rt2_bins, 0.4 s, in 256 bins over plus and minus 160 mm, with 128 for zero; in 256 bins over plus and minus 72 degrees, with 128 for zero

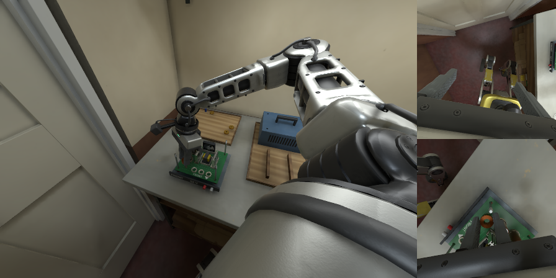R 393 -210 71, 2 17 -99, 99 -15 0, 25. L 282 192 366, 0 0 -100, 0 -100 0, 110. Base. Head -42 42. Camera 102 -57 448, 55 -50 -67, -67 -74 0

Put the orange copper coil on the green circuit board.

0 128 128 110 128 128 128 212 128 128 128 128 128 128 0 128 128 128 128 128
